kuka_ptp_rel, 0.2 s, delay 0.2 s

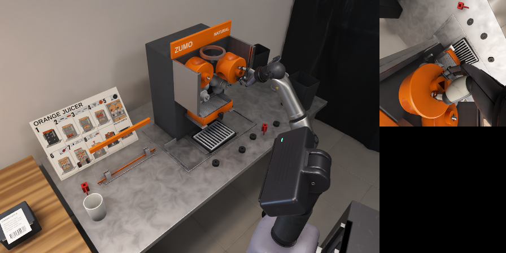R joints 139 87 89 78 77 82 0, 457 -577 1127, 96 -27 3, 2 -5 -100, 29, tips 12 19 104, 20 61 105, 6 61 105, -8 36 47. Torso joints 602. Base. Camera 74 435 1775, 40 -62 -68, -85 -53 0

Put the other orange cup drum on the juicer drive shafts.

PTP_REL {A1 -1.45, A2 -3.70, A3 -0.93, A4 -6.03, A5 1.49, A6 -2.54, A7 -1.96}
GRIP(13.8)
